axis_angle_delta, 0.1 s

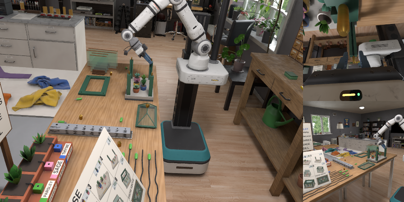R 207 -356 162, 0 71 -71, -100 0 0, 32. Base. Camera 1712 -427 733, -86 6 -50, 2 100 8

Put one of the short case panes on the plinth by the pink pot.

position: -0.4 -0.6 3.8; rotation: -0.89 0.19 -0.41 1.2
base: 0.0 0.0 0.0
